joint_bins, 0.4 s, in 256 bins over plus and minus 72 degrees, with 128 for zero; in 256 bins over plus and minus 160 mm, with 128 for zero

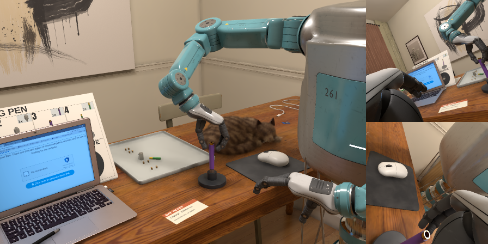R joints 101 67 -118 107 -60 79 64, 324 -316 127, 0 1 -100, -83 56 1, 26, tips 15 26 124, 24 67 125, 7 67 125. L joints 26 52 -66 125 -2 -8 59, 342 27 113, 12 -66 -74, -61 54 -58, 96, tips 15 12 123, 21 -106 124, 4 -106 125. Torso joints 295. Base. Camera 823 566 535, -40 -86 -31, -90 43 -4

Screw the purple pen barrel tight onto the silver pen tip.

130 108 125 136 105 150 86 70 128 128 128 128 128 128 128 128 128 128 128 128 128 128 128 128 255 128 128 128 128 128 128 128 128 128 128 128 128 128
